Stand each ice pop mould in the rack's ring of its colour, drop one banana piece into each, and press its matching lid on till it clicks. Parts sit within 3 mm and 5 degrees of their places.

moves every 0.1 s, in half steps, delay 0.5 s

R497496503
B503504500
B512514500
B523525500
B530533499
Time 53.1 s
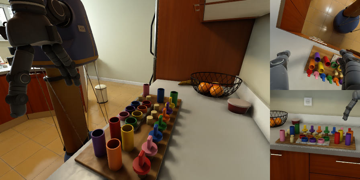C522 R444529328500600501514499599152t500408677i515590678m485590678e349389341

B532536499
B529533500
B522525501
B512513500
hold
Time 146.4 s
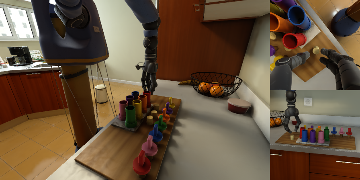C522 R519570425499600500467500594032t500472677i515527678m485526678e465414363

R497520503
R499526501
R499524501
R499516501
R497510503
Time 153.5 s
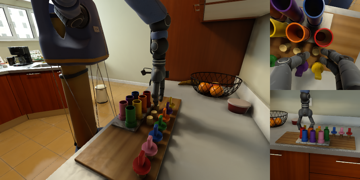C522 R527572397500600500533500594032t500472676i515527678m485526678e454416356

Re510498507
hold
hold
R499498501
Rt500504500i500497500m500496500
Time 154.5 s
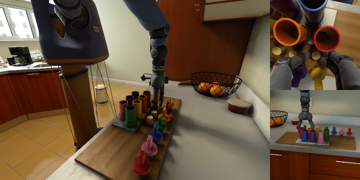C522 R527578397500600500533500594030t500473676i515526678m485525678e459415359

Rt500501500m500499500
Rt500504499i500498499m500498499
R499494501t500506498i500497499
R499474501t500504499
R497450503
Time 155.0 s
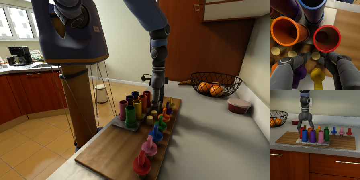C522 R527579398500600500533500594021t500477677i515522678m485519678e459416359

R497426503m500497499
R494414500t500504499
R486406492i500496499
R470410480t500505499m500496499
R446430461
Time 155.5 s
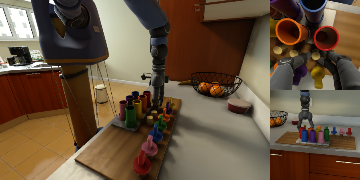C522 R527572398500600500533500594020t500478677i515522678m485519678e456413359

R427456446t500505498
R423476442
R426488448
R437498456
R451506465
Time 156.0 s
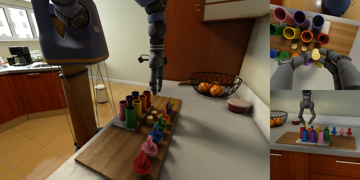C522 R520552393501600500533500594019t500479677i515521678m485518678e438403355

R468516479
R484522494
R493516499
hold
hold
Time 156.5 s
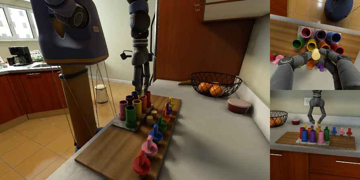C522 R502550378501600500533499594018t500479676i515521678m485519678e413410346

hold
hold
R499504504
R499510504
R497512503
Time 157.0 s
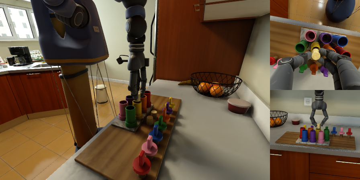C522 R501553377500600500533500594018t500479676i515521678m485519678e413412346

R497508503
R497504503
R497498503
hold
hold
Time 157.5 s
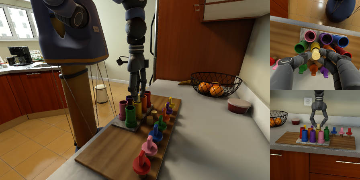C522 R501555378500600500533500594018t500479676i515521678m485519678e414413346

R497500503t500503499i500497499m500497499
R499502501t500501500i500499500m500499500
Rt500499500i500501500m500501500
Rt500498500i500502500m500502500
R499496504t500497500i500504500m500504500
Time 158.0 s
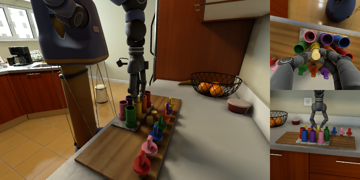C522 R501556378500600500533500594019t500479676i515521678m485519678e414413346

R499494504t500496500i500504500m500504500
R509480505500494500500m500505500
R524466506500488500500i500501500
R553474508500482500500i500499500
R577496511500476500500i500499500
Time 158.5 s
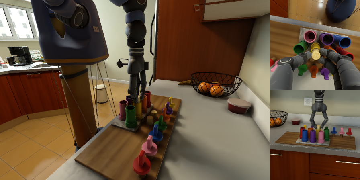C522 R501557378500600500533500594025t500476677i515525678m485522678e414413346

R577530514500472500500
R564552510500472500500
R536560506501476499500
R514558502500480497500
R501546501500484497500
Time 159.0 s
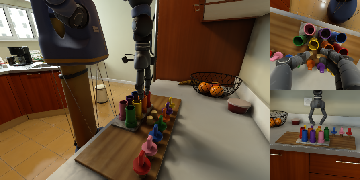C522 R512553379500600500520500598030t500473677i515526678m485526678e426407350

R497534503500490497500
R497518503
hold
hold
hold
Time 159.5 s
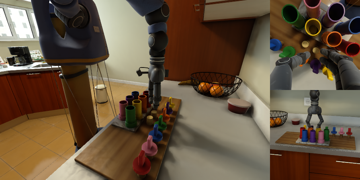C522 R522569380500600500498500600030t500473677i515526678m485526678e443410354

R497504503500498500500t500501500m500499500
R496510504t500504499i500497499m500496499
R497514503t500501500i500499500m500499500
R499516501i500499500m500499500
R497514503
R497510503
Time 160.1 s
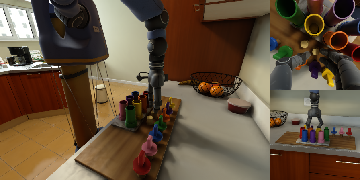C522 R522571380500600500498500600030t500473677i515526678m485526678e445412354

R499506501
R499504501
hold
hold
hold
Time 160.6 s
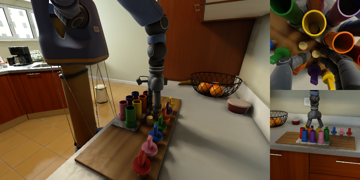C522 R521576381500600500497500600027t500475676i515524678m485524678e447414354

R497500503t500505500i500496500m500495500
R497502503
Rt500505500i500496500m500494500
Rt500501500i500499500m500499500
Rt500503498i500498499m500497498
R499494501t500505498i500497499m500496498
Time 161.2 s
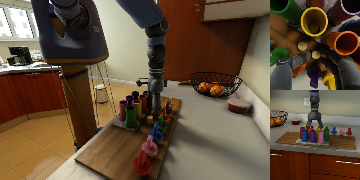C522 R521577380500600500497500600025t500476677i515523678m485523678e447414354

R497474503500502500500
R497450503500504500500i500496499e473486494
R492428503500508500500e460480493
R482414502500512500500
R467410500500512500500
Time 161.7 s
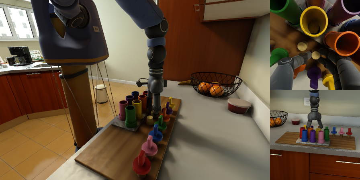C522 R521577380500600500497500600019t500479676i515521678m485520678e447415354

R455416499499512501500
R442434495499514501500
R430456493500512503500
R425472493500512503500
R429484494500510503500
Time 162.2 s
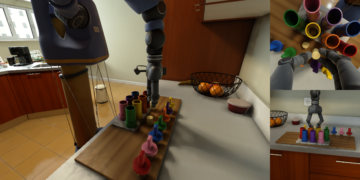C522 R518559380501600500505499600018t500479676i515521678m485520678e433408352

R433492495499508501500
R435496497499508501500
R439500498500508503500e445514492
R448508498500508503500e468486503
R466518498499506501500e489490503
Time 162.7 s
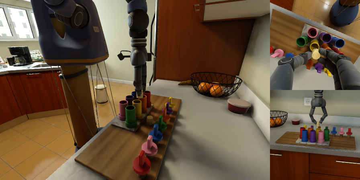C522 R500548378501600501516499599018t500479676i515521678m485520678e409410346

R483520501499504501500e497510497
R493512502
hold
hold
hold
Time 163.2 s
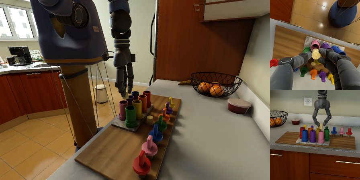C522 R486550376501600500522500597018t500479676i515521678m485520678e396412345

R499496504
hold
R502496504
hold
hold
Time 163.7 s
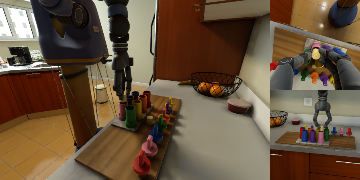C522 R486552376500600500523500597018t500479676i515521678m485520678e396414344

hold
R496504504
R494510503
R496512502
R497510503
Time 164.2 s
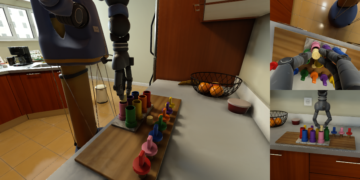C522 R486552376500600500523500597018t500479676i515521678m485520678e397413344

hold
hold
hold
hold
R499498501
R497498500
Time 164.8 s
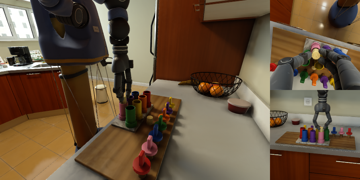C522 R485555377500600500523500597018t500479676i515521678m485520678e397416344

hold
hold
hold
R499498504t500502500i500498500m500498500
R500502503t500501500i500499500m500499500
Rt500499500i500502500m500502500
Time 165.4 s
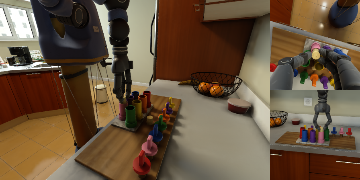C522 R485555376500600500523500597018t500479676i515521678m485520678e397416344

Rt500497500i500503500m500503500
R497496503t500496500i500504500m500504500
R497492503t500495500i500504500m500505500
R507478501
R521464498
R542468493e524500501
R560482488e545502501
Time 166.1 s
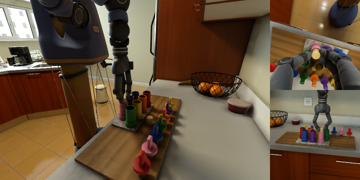C522 R485556376500600500523500597023t500477677i515523678m485522678e397416344

R569494485e570474513
R576502483e584462521
R577510484
R567532486
R550556487
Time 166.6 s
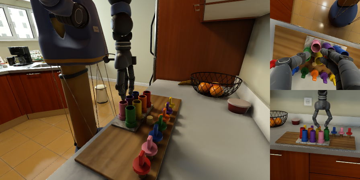C522 R494550374500600500523500597031t500472677i515526678m485526678e403413345

R529566492
R514562497
R503548500
R499534501
R497518503
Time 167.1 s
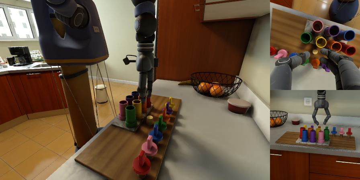C522 R512556370499600500523500597031t500472677i515526678m485526678e427408350

R497504503
hold
hold
R497510503
R496522502
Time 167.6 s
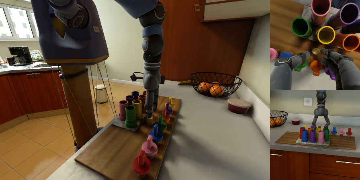C522 R516571369500600500523500597031t500472677i515526678m485526678e434414350

R496526502
R497522503
R497516503
R499508501
R499502501
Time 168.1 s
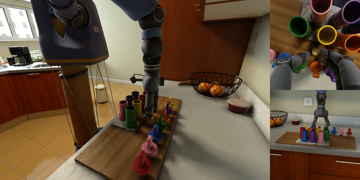C522 R515573369500600500523500597031t500472677i515526678m485526678e435415349

hold
hold
R499498504t500505500i500496500m500495500
R499502504i500495500
Rt500505500i500495500m500495500
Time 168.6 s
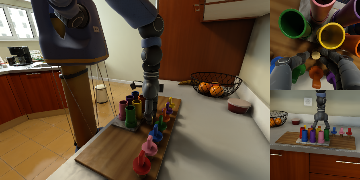C522 R515578369500600500523500597031t500472677i515526678m485526678e437417349

Rt500505500i500495500m500494500
Rt500505500i500495500m500495500
Rt500501499i500499499m500499499
Rt500504498i500497498m500498498
R497492503t500506497i500496498m500496498
R497472503500496500500
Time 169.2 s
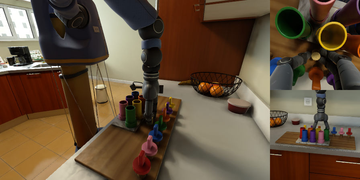C522 R515579369500600500523500597021t500478677i515522678m485521678e437418349

R499448504500488500500
R499426504500480500500t500504499
R496412502499474501500e468464503
R484408499499470501500e447474495
R472412495499468501500e440478494
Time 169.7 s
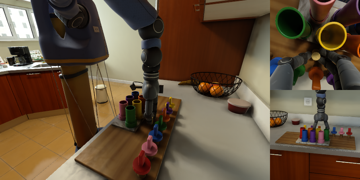C522 R515578369500600500523500597019t500479676i515521678m485520678e436417349

R456434492500470503500
R443458488500474503500
R434478486500476503500
R434488486499478501500
R443502488499480501500
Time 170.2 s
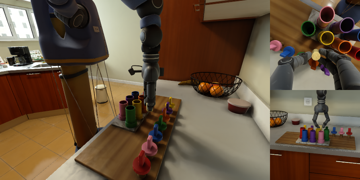C522 R513557369501600500501500600019t500479676i515521678m485519678e422408349

R464516494500486503500
R484522499500492503500
R496512502499496501500
hold
hold
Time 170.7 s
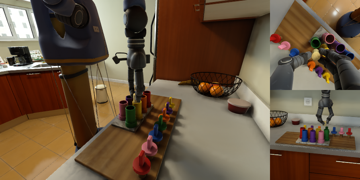C522 R497550365501600500475500597019t500479676i515521678m485519678e403410346

R494496503
hold
hold
R497500500
R494502500
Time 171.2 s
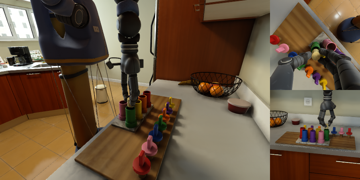C522 R495553364500600500472500596019t500479676i515521678m485519678e403411345

R496506502
R497508503
R497510503
R497508503
hold
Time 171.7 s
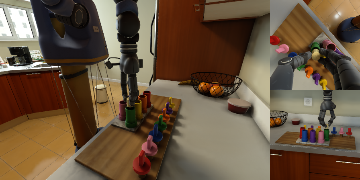C522 R494554364500600500472500596019t500479676i515521678m485519678e402411345

R500498503
hold
hold
R497498503t500503499i500498499m500498499
R497502503t500501500i500499500m500499500
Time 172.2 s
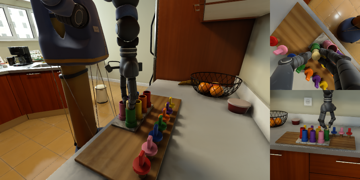C522 R494556364500600500472500596019t500479676i515521678m485519678e403413345

Rt500499500i500501500m500501500
Rt500497500i500503500m500503500
Rt500496500i500504500m500504500
R499494501500498500500
R500480494500492500500t500497500m500503500
R502466483500486500500
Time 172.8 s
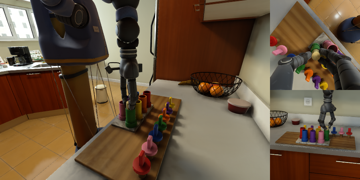C522 R494557364500600500472500596021t500478677i515522678m485520678e403413345

R507472460500478500500
R509488437500472500500m500501500
R513498425500468500500
R514502420500466500500
R513502422499466501500
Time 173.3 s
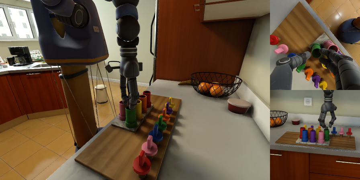C522 R495553361500600500464500593029t500473677i515525678m485525678e402411345

R513500425497466500500
R513498425499466499500
R511498423499466499500
R513500425499466499500
R513502427499468499500
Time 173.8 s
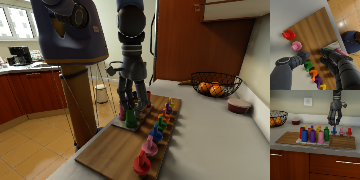C522 R499554341499600501440499580030t500473677i515525678m485525678e406409346

R512504437499472499500
R509508449499476499500
R503516470499482499500
R501520487499488499500
R497512497
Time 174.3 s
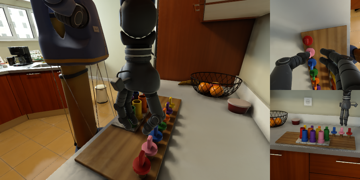C522 R503555320500600501418499557030t500473677i515525678m485525678e414407348

hold
R499496504499500499500
R499496504
R497498503t500504500i500496500m500496500
R497510503t500503500i500498500m500498500
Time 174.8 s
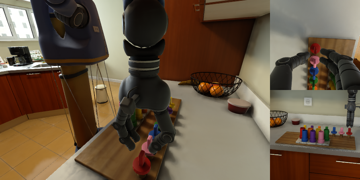C522 R504560312500600501410499544030t500473677i515525678m485525678e420408348

R497520503t500505498i500496499m500496499
R496526502t500501500i500499500m500499500
R496528502t500503499i500497499m500498499
R499526501t500500501i500499501m500499501
R500520503t500501500i500499500m500499500
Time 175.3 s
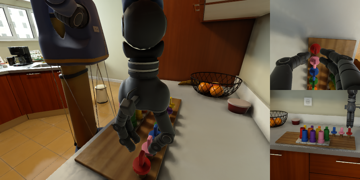C522 R504561312500600500410500544025t500476677i515523678m485523678e420409348

R497512503t500499501
R497506503
R497500503
hold
hold
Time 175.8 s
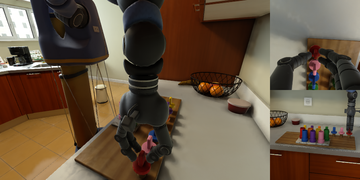C522 R504569312500600501410500544021t500478676i515521678m485521678e422413347

R497498503t500505500i500497501m500497501
R496502502i500496501m500496501
Rt500506500i500495500m500496500
Rt500505500i500494500m500494500
Rt500505500i500494500m500494500
Rt500501500i500498500m500495500
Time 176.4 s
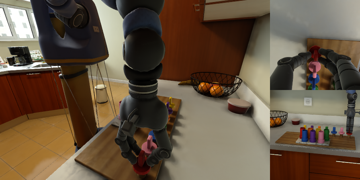C522 R504570312500600501410500544017t500480677i515519678m485520678e422414347

Rt500503499i500498499m500498499
R499492501t500506497i500496498m500497498
R499474501
R499452504t500507497i500495498m500496498
R497432509t500506498m500495498
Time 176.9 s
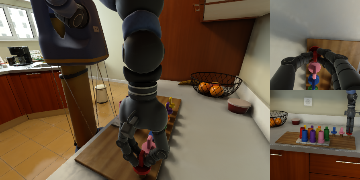C522 R504571312500600500410500544008t500484677i515514679m485515679e422415347

R499418516
R502420540
R507432566
R507452586
R511472597
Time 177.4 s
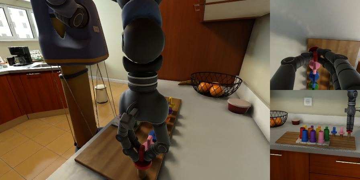C522 R504560312501600500410501544007t500485677i515514678m485515678e419410348

R509484602
R510488604
R511488603
R510488604
R510490604
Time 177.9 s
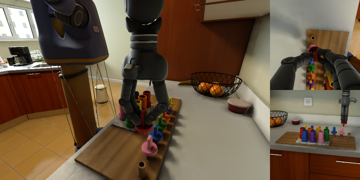C522 R506547329501600500410501544007t500485677i515514678m485515678e415400351

R510490604
R511488603
R511488603
R511490603
R511488603
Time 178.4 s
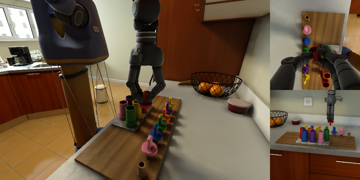C522 R509545360500600500410500544007t500485677i515514678m485515678e418396353

R511488603
R510490602501500499500
R509498593
R507510578
R503530547
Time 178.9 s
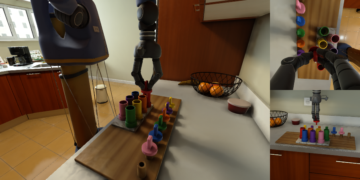C522 R512542387500600499410500544007t500485677i515514678m485515678e428391358

R501546517
R499544501
R499532499
R499514501
R496502504
